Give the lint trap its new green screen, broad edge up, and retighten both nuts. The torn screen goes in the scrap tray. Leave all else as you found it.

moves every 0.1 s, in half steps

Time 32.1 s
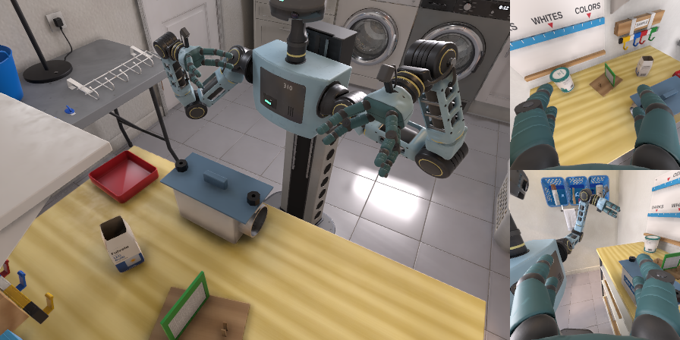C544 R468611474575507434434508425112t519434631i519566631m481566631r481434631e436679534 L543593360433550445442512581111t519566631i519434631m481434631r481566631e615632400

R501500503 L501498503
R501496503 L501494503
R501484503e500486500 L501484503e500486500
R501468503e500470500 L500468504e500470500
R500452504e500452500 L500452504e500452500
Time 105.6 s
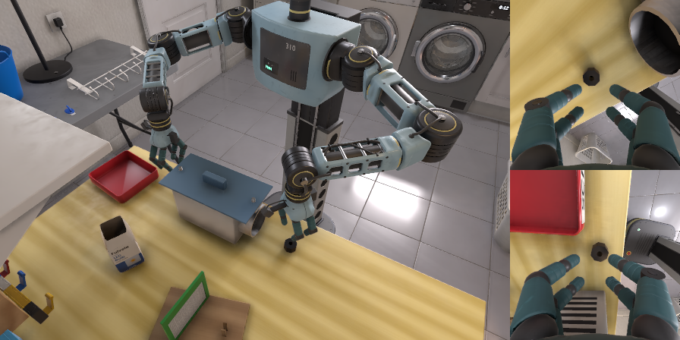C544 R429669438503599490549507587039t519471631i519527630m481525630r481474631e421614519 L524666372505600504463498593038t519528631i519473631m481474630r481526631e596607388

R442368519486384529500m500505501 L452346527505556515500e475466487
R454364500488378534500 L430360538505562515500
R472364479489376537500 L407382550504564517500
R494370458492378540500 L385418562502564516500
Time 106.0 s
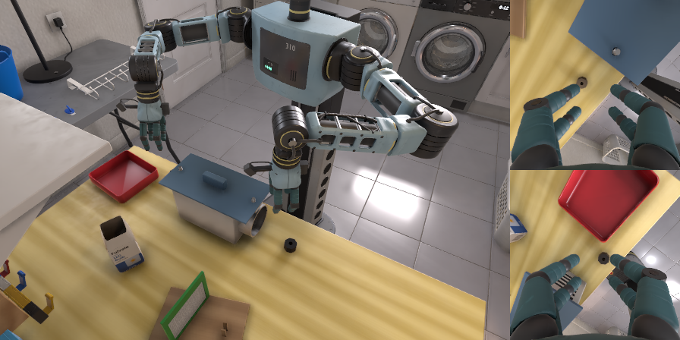C544 R422648437494598482485517597041t519471631i519528631m481529631r481471631e419604524 L512645378497600505495495600041t519529631i519472631m481471631r481528631e590603386

R516384442496378542500 L367450570501562518500
R545412430497382542500 L358474575499560517500
R568442427499388543500 L355488578499558517500
R572468437500410537500 L356496578497554516500e371502502
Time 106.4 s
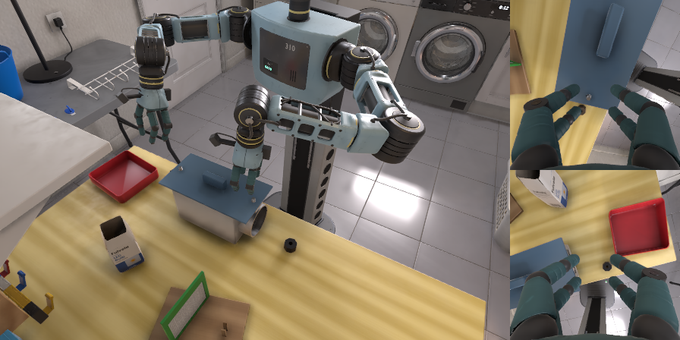C544 R428635426486595474428508569041t519471631i519528631m481529631r481471631e421597516 L490641389491599507528495596041t519529631i519472631m481471631r481528631e572603383

R561486454501434529500 L364500575497550516500
R539494473499462517500 L387500561498542514500
R522498490499480508500 L417500548497530512500
L451500529499518508500
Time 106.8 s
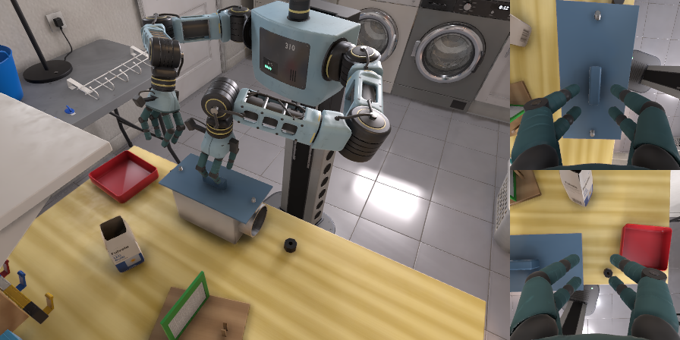C544 R434634421482594470414500551041t519471631i519528631m481529631r481471631e423596510 L473641398487599509548499588041t519529631i519472631m481471631r481528631e556603384

hold
hold
R502500501 L499500502
L500500500499500502500
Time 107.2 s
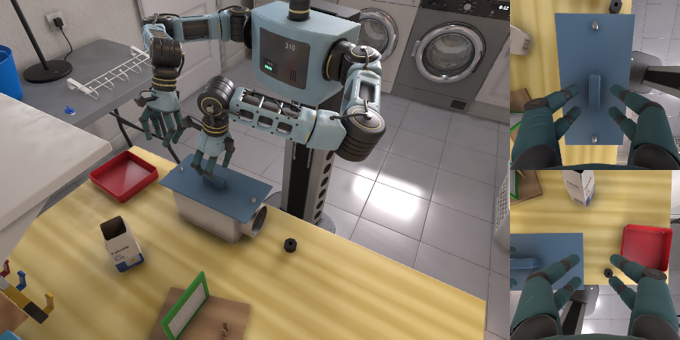C544 R435634421483594470414500550041t519471631i519528631m481529631r481471631e423596510 L471641399486599509550500587041t519529631i519472631m481471631r481528631e553603385

hold
hold
L501498503
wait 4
R502498501 L502500501
hold
hold
L504498502
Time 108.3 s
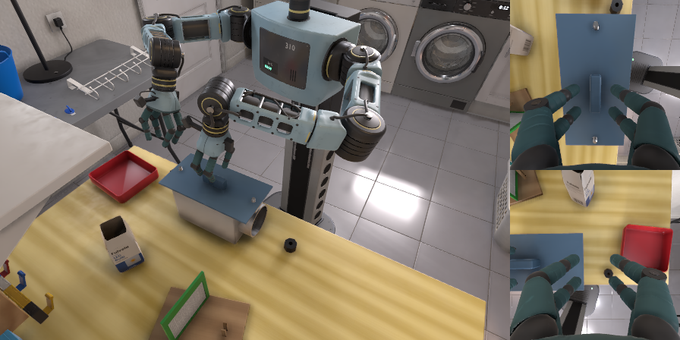C544 R435634421483594470414500551041t519471631i519528631m481529631r481471631e423596510 L471641399485599509550500587041t519529631i519472631m481471631r481528631e553603385

hold
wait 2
L502514501t500495500i500505500m500505500r500496500
L504530502
L504544502t500495500i500505500r500495500
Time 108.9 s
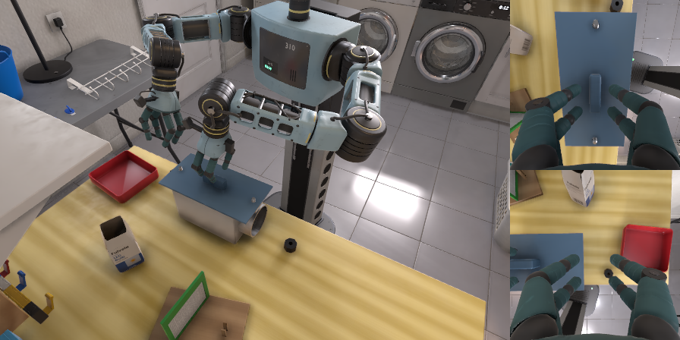C544 R435634421483594470414500551041t519471631i519528631m481529631r481471631e423596510 L471643399485599508550500587034t519525631i519475631m481474631r481526631e554604385

L504550502t500499500r500498500
L504546502t500495499i500508498m500507498r500493498
L502536501t500499500i500502500m500502500r500498500
L501522503t500496499i500506499m500506499r500494499
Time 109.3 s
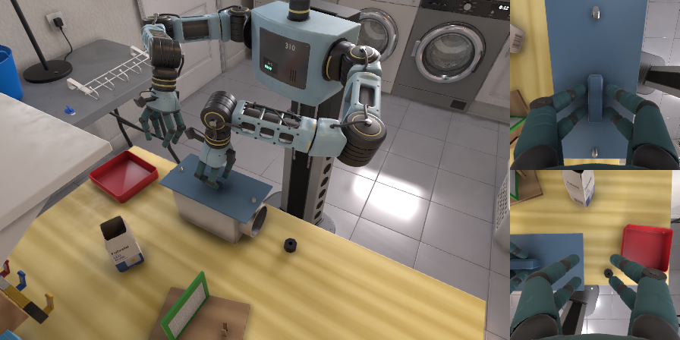C544 R435634421483594470414500551041t519471631i519528631m481529631r481471631e423596510 L471650398485599509550500587025t519521630i519480630m481479630r481521630e555607385

Lt500501501i500497501m500498501r500501501
Lm500498501r500502501
hold
Lt500501500
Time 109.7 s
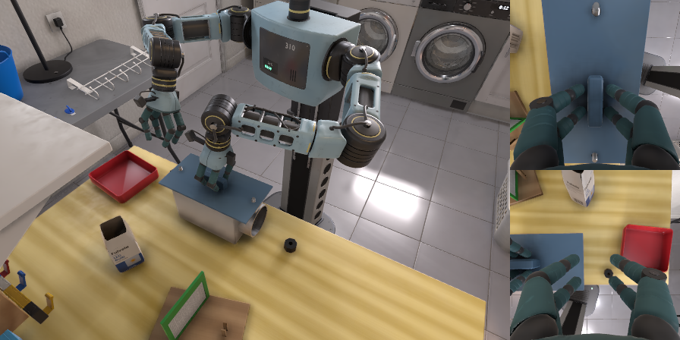C544 R435634421483594470414500551041t519471631i519528631m481529631r481471631e423596510 L471651399485599509550500587028t519522631i519478631m481478631r481522631e555608385

hold
Lt500494500i500505500m500505500r500495500
Lt500495500
Lt500495500i500505500m500505500r500495500
Lt500494500i500505500m500505500r500495500
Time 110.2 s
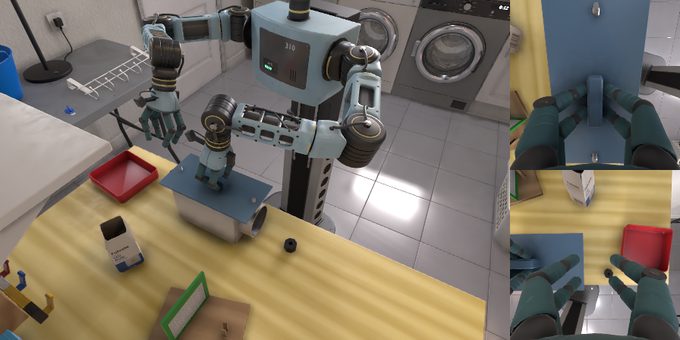C544 R435634421483594470414500551041t519471631i519528631m481529631r481471631e423596510 L471651399485599509550500587018t519517631i519482631m481483631r481518631e555608385

Li500505500m500505500r500495500
Lt500496498i500505498m500506498r500495498
Lt500489495i500518492m500518492r500484493
Lt500482491i500528485m500528485r500473486
Lt500480490i500531483m500531483r500470483
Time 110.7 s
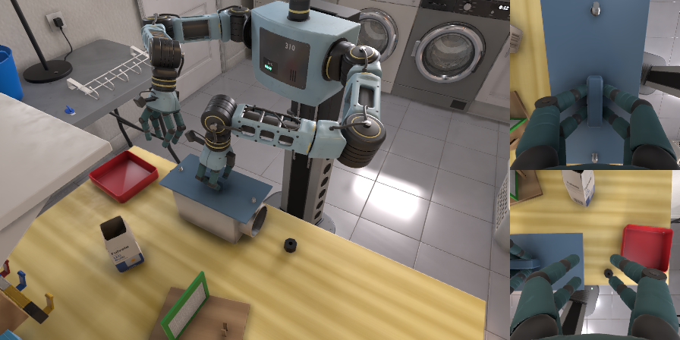C544 R435634421483594470414500551041t519471631i519528631m481529631r481471631e423596510 L471652399485599509550500587013t519515631i519485631m481485631r481515631e555608385

L502494501m500530483
L502488501r500471484
L502474501
L501462503
L501454503
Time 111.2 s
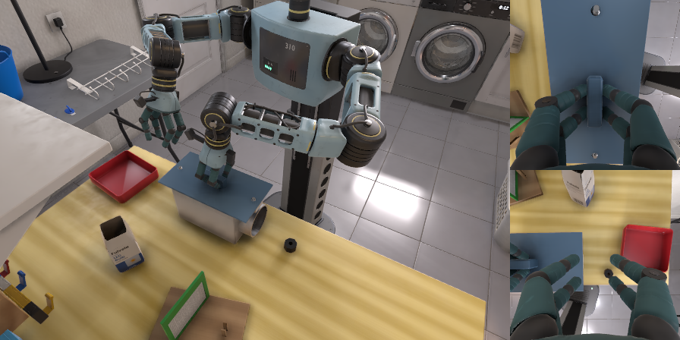C544 R435634421483594470414500551041t519471631i519528631m481529631r481471631e423596510 L471649398485599509550500587013t519514630i519485631m481485631r481515630e555607385

L503454503
L503466503
hold
hold
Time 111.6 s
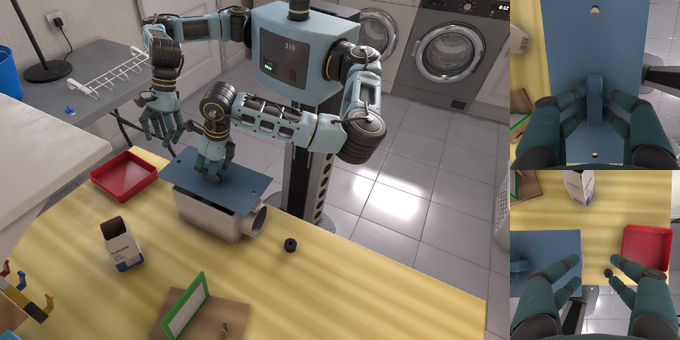C544 R435634421483594470414500551041t519471631i519528631m481529631r481471631e423596510 L471644399485599508550500587013t519514630i519485631m481485631r481515630e554605385

hold
hold
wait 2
Rt500505500i500496500m500495500r500510500 L512496492e512492497
R504500502 L529496477
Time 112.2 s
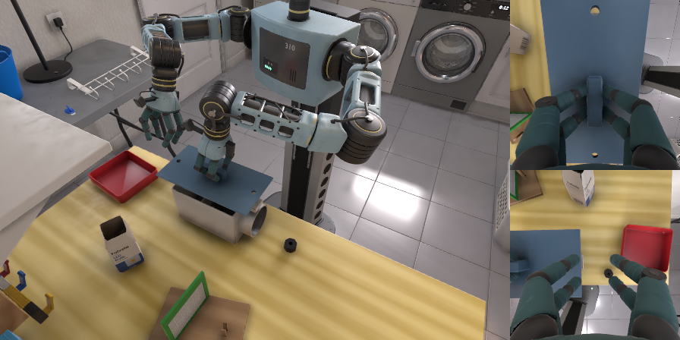C544 R435634421483594470414500551039t519472631i519528631m481528631r481473631e423596510 L472643398485599509550500587013t519514630i519485631m481485631r481515630e554605385

R516504494t500505500i500496500m500495500r500505500 L556494454
R534510482t500505500i500496500m500495500r500503500 L581494432
R564520462t500505500i500496500m500495500r500502500 L600492416
R591530443i500496500 L613492407
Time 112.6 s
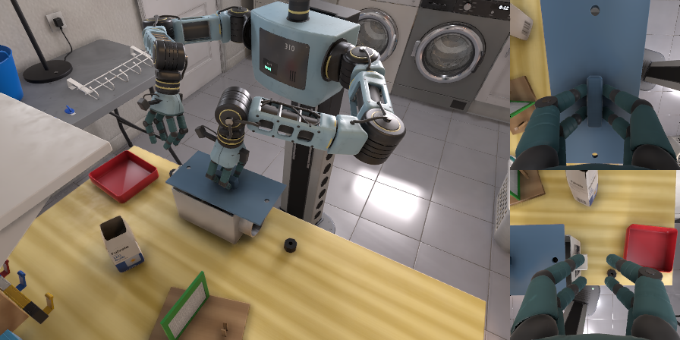C544 R438635419483594470414500551027t519479631i519523631m481522631r481480631e424596507 L482643389485598509550500587013t519514630i519485631m481485631r481515630e565604383

R613538428t500501500i500499500r500502500 L617490402500500500500
R624544422t500504498i500494498m500493498r500507498 L618490400
R626544423t499500500i500498500m500499500r500500501 L617490402e592490513
R620542427t500499501r500499501 L616490404e583488515
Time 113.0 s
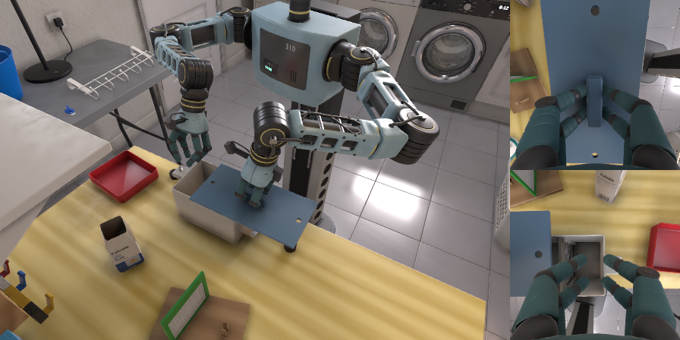C544 R456642407483594471414500551020t519483630i519519630m481517630r481484630e434598492 L500642373484598509550500587013t519514630i519485631m481485631r481515630e582604384

R599534440t500498501r500497501 L613488407e573488518
R572526457i500500501 L609490411e562490517
R544514477 L589492429e547490513
R521506491 L565494449
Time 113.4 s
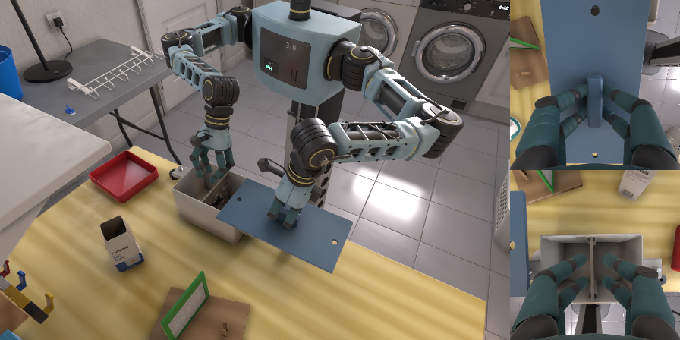C544 R470646398483594471414500551022t519481631i519519631m481518631r481481631e443599482 L517641359484598509550500587013t519514630i519485631m481485631r481515630e593602387

R507500499500498500500 L536494472
R501498503
hold
L504496502
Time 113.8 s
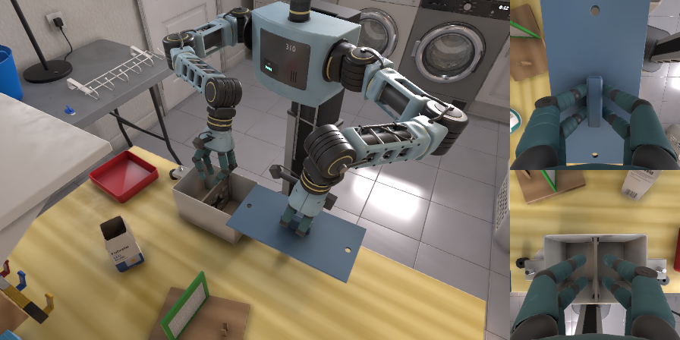C544 R471647398483594471413500550022t519481631i519519631m481518631r481481631e444600481 L521641355485598509550500587013t519514630i519485631m481485631r481515630e595601388

hold
hold
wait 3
L498496504
R498498506 L498496506
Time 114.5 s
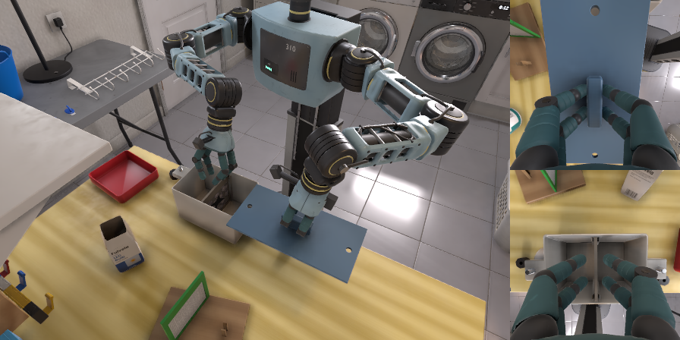C544 R471647397483594471413500550022t519481631i519519631m481518631r481481631e444600481 L521641355485598509550500587013t519514630i519485631m481485631r481515630e595601388

hold
hold
hold
hold
R500514504t500501500i500498500m500499500r500502500
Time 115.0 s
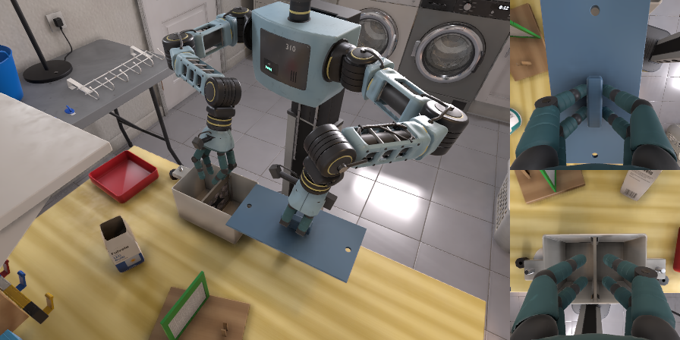C544 R470647398483594471413500550022t519481631i519519631m481518631r481481631e444600482 L521641355485598509550500587013t519514630i519485631m481485631r481515630e595601388

R500528504498500499500i500499500r500501500
R498546506
R498556506
R498558506
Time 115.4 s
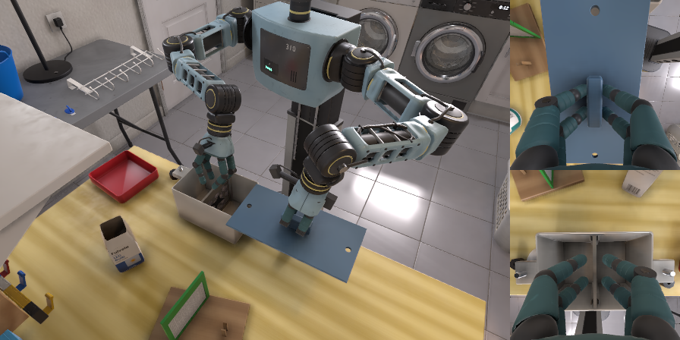C544 R470653398483594470413500550020t519481631i519518631m481518631r481482631e443602482 L521641355485598509550500587013t519514630i519485631m481485631r481515630e595601388

R500552504
R500542504m500501500
R500530504
R500518504
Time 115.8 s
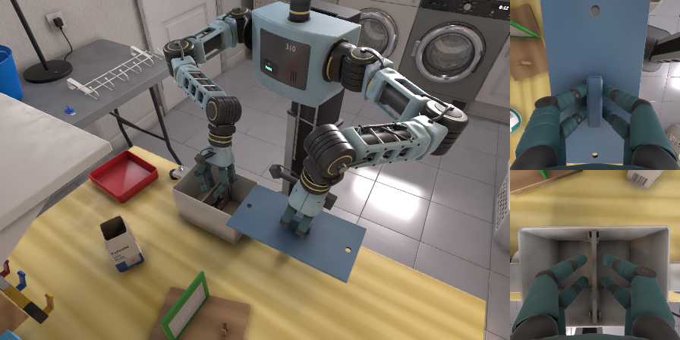C544 R470660398483594470413500550020t519482631i519518631m481518631r481482631e443606482 L521641355485598509550500587013t519514630i519485631m481485631r481515630e595601388

hold
hold
hold
hold
Rt500505500i500495500m500495500r500505500
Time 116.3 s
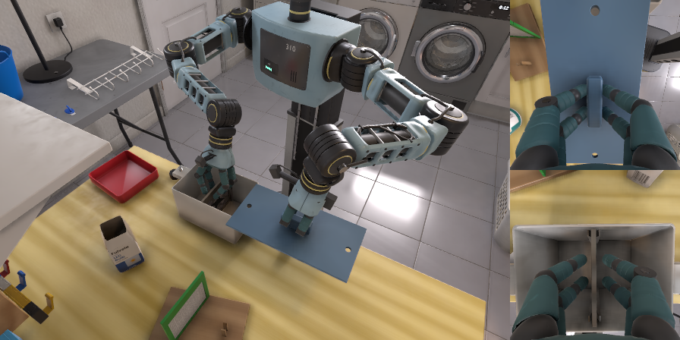C544 R470661398483594470413500550020t519482631i519518631m481518631r481482631e443606482 L521641355485598509550500587013t519514630i519485631m481485631r481515630e595601388

hold
Rt500505500i500495500r500505500
Rt500505500i500495500m500495500r500505500
Rt500505500i500495500m500495500r500505500 Lt500482492i500530483m500530482
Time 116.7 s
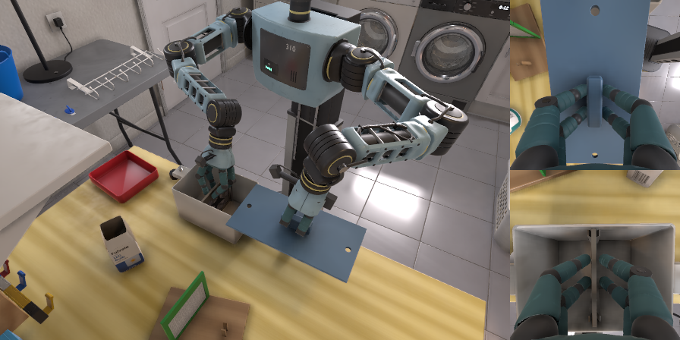C544 R470661398483594470413500550008t519488631i519512631m481513631r481488631e443606482 L521641355485598509550500587013t519514630i519485631m481485631r481515630e595601388

Rt500505500i500495500m500495500r500505500
Rt500501500i500495500m500495500r500506500
Rt500501499i500498499m500499499r500502499
Rt500506497i500491496m500492496r500509496
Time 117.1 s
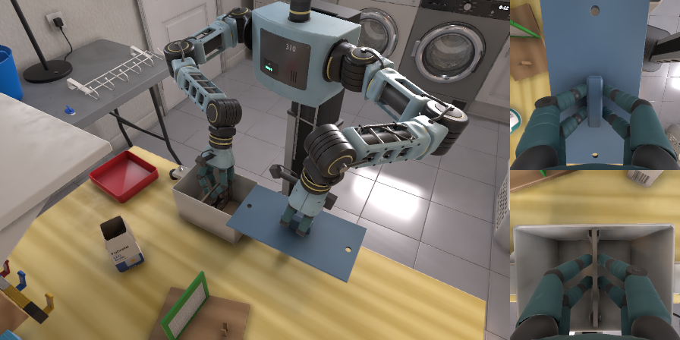C544 R470661398483594470413500550004t519490631i519510632m481510631r481490632e443606482 L521641355485598509550500587013t519514630i519485631m481485631r481515630e595601388

Rt500511495i500484492m500486493r500516492
Rt500514494i500480490m500482491r500520489
R500492504t500513494i500481490
R500482504
R500464504
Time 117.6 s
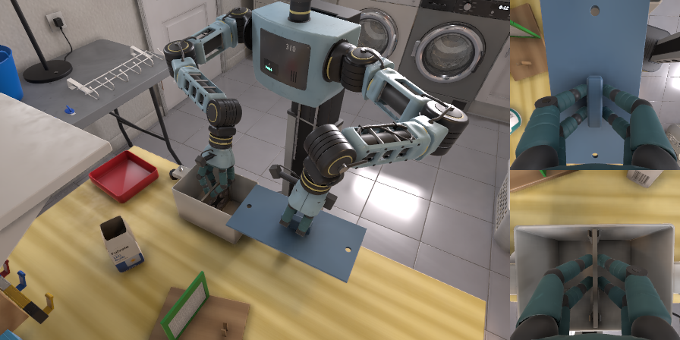C544 R470661398483594470413500550001t519492631i519509631m481509630r481492631e443606482 L521641355485598509550500587013t519514630i519485631m481485631r481515630e595601388

R500444504
R500426504
R500412504
R500404504
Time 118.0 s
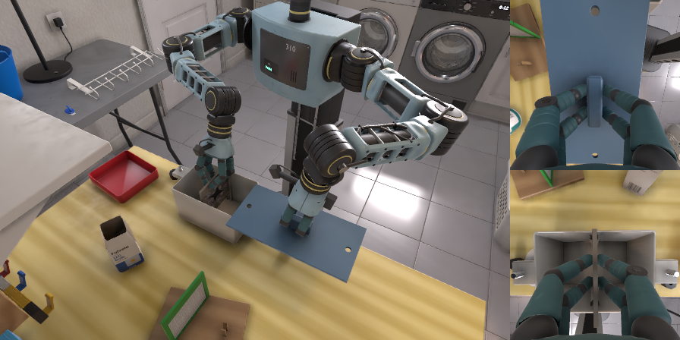C544 R470651398483594470413500550001t519492630i519509631m481509630r481492631e443601482 L521641355485598509550500587013t519514630i519485631m481485631r481515630e595601388

R500400504
R500400504
R500402504
R500414504
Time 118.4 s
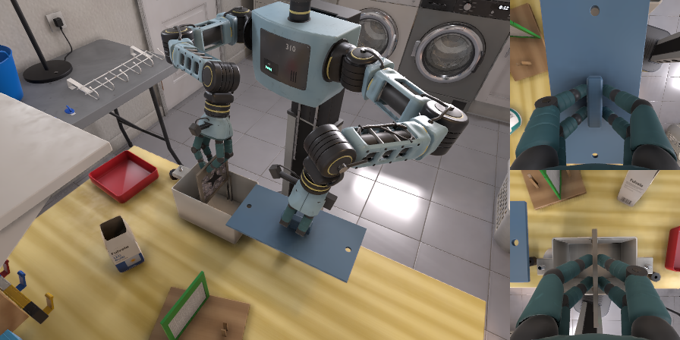C544 R470636398483594470413500550001t519492630i519509631m481509630r481492631e444594482 L521641355485598509550500587013t519514630i519485631m481485631r481515630e595601388

R500432504
R500456504
hold
hold
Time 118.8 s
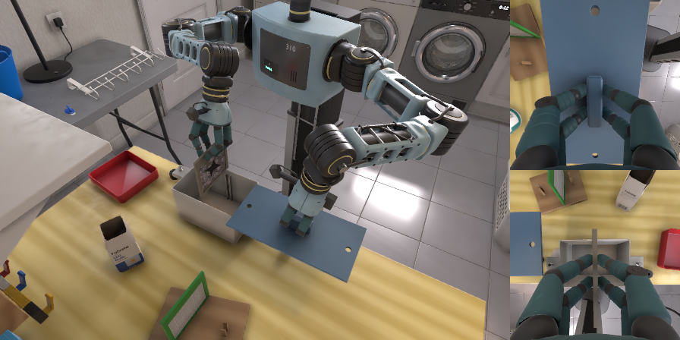C544 R470627398483594470413500550001t519492630i519509631m481509630r481492631e445590482 L521641355485598509550500587013t519514630i519485631m481485631r481515630e595601388

R500496504
hold
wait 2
R487490510501500503500
R469482517503502508500
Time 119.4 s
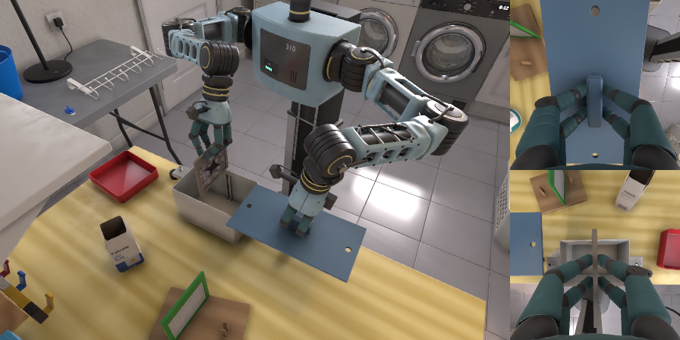C544 R470627398483594470413500550001t519492630i519509631m481509630r481492631e445590482 L521641355485598509550500587013t519514630i519485631m481485631r481515630e595601388

R436464529509502515500
R407450541513504521500
R382442553517504527500
R369446558518506529500
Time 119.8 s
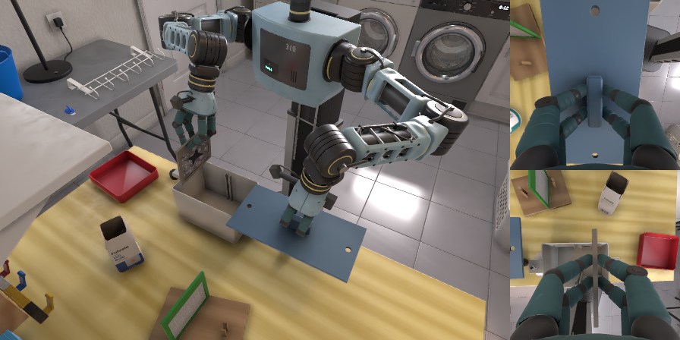C544 R457621403474593476415489551001t519492630i519509631m481509630r481492631e442586485 L521641355485598509550500587013t519514630i519485631m481485631r481515630e595601388

R361468563521506533500
R359496562522506535500
R363534562524506536500
R369566558523506538500
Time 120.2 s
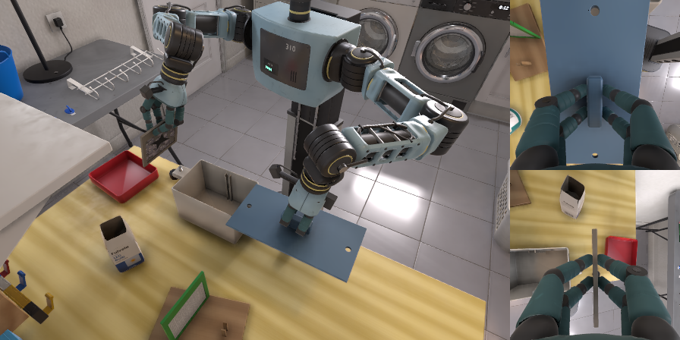C544 R435618412457589487420469551001t519492630i519509631m481509630r481492631e437583492 L521641355485598509550500587013t519514630i519485631m481485631r481515630e595601388

R382594554524506536500
R390610549522506535500
R401622545521506533500t500511495i500480489m500482491
R404628542519506532500
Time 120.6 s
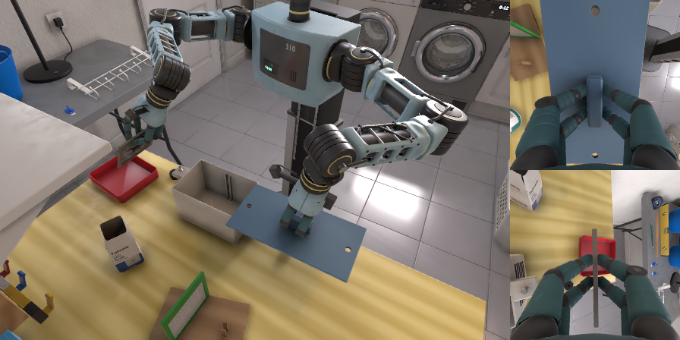C544 R417634420441581499429449549001t519492630i519508631m481509630r481492631e432588495 L521641355485598509550500587013t519514630i519485631m481485631r481515630e595601388

R411630541519506532500
R416624540518504529500
R431600534514502523500
R451574525510502517500
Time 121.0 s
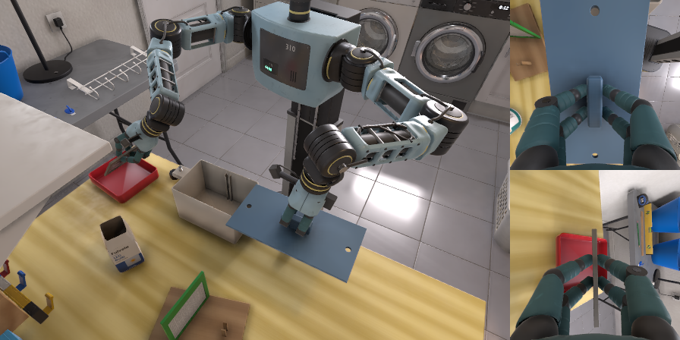C544 R403653425430570509440434545001t519492631i519508631m481509630r481492631e431596495 L521641355485598509550500587013t519514630i519485631m481485631r481515630e595601388

R471544516
hold
hold
hold
